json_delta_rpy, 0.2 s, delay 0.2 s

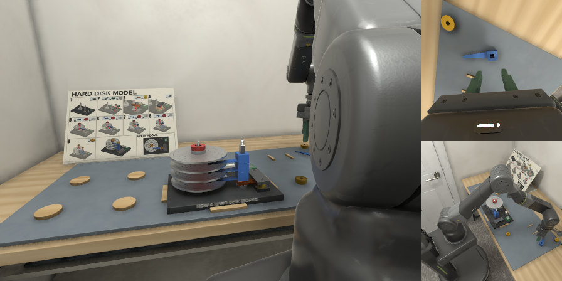R 523 -390 80, -1 1 -100, -95 -31 1, 44. Base. Camera -23 175 261, 92 -32 -24, -34 -94 -3

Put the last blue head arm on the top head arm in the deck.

{"arm": {"position": {"x": 1.6, "y": -5.4, "z": -8.3}}}
